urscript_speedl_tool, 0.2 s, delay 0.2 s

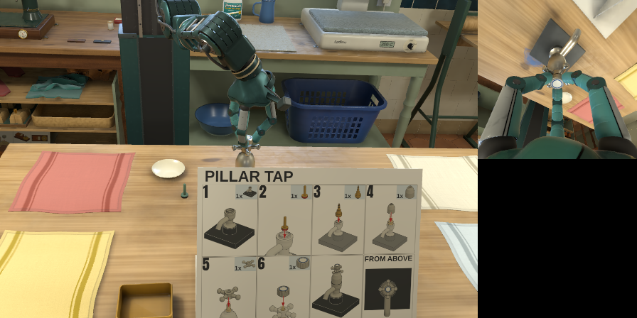R 52 498 840, 0 100 0, -97 0 -22, 19, tips 0 -18 152, 15 9 152, -15 9 152. Base. Camera 716, 4 55 83, 100 -7 0

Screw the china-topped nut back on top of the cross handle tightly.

speedl(in_tool([0.000, 0.000, 0.000, 0.01, 0.02, 1.96]), a=5)
rq_move(248)
set_thumb([0.000, 0.000, 0.000])
set_index([0.000, 0.000, 0.000])
set_middle([0.000, 0.000, 0.000])
set_base([0.000, 0.000, 0.00])
